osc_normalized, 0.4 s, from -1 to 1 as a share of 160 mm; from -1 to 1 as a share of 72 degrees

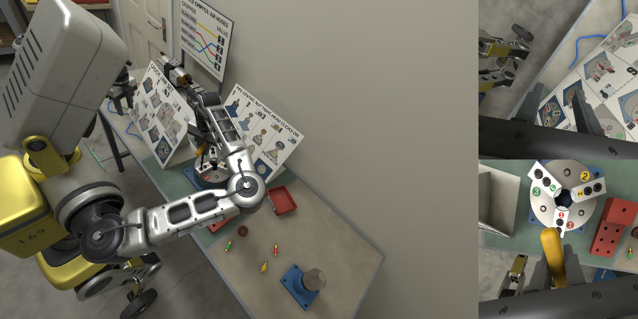R 417 -77 229, 1 -1 -100, 37 -93 1, 17. L 309 270 213, 0 0 -100, 94 35 0, 43. Base. Camera 54 -445 820, 57 33 -75, 69 -69 21

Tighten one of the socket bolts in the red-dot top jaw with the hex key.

[0.002, 0.001, -0.013, 0.000, 0.000, 0.216, 0.99, 0.000, 0.000, 0.000, 0.000, 0.000, 0.000, 0.22, 0.000, 0.000, 0.000]
